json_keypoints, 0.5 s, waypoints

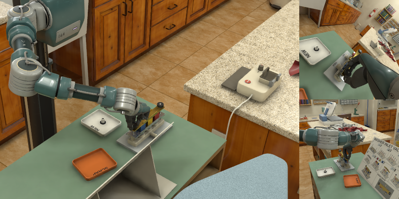R 538 -99 959, -2 4 -100, -21 98 4, 18, tips 16 30 124, 24 62 125, 5 63 125, -10 43 56, -22 42 51. Base. Camera 1312 -1155 2045, -45 67 -59, 81 59 5
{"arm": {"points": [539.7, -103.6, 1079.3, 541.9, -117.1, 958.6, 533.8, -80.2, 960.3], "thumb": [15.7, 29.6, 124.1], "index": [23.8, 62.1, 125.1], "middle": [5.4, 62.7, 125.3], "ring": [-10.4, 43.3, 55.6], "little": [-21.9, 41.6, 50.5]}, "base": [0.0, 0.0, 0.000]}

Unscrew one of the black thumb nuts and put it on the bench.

{"arm": {"points": [544.8, -98.8, 1079.4, 550.7, -99.9, 959.0, 527.8, -96.7, 960.0], "thumb": [15.5, 37.4, 122.1], "index": [23.4, 58.7, 123.6], "middle": [5.9, 58.1, 123.5], "ring": [-10.2, 42.8, 55.7], "little": [-21.5, 41.5, 50.5]}, "base": [0.0, -0.1, 0.000]}
